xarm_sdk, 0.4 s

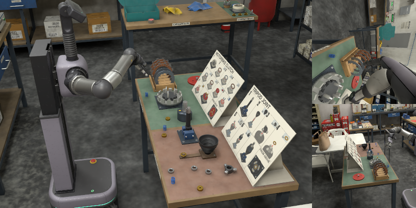R 450 -45 219, 57 2 -82, -4 100 0, 81, tips 13 -10 103, 20 88 105, 5 89 105, -9 33 58. Base. Camera 283 -1896 1123, 10 85 -52, 99 -13 -2
arm.set_servo_cartesian([450.0, -45.1, 218.9, -180.0, 34.6, -177.7])
arm.set_gripper_position(850)
arm.move_thumb(12.7, -10.4, 103.3)
arm.move_index(19.7, 88.1, 104.5)
arm.move_middle(5.2, 89.3, 105.3)
arm.move_ring(-8.5, 33.1, 57.8)
base.move(0.0, 0.0, 0.0)

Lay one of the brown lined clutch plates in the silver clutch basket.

arm.set_servo_cartesian([458.9, -2.0, 209.3, -179.8, 36.7, -177.6])
arm.set_gripper_position(530)
arm.move_thumb(12.8, 8.9, 104.6)
arm.move_index(19.6, 67.0, 105.7)
arm.move_middle(5.2, 69.0, 105.3)
arm.move_ring(-8.6, 33.3, 55.8)
base.move(0.0, 0.1, 0.0)
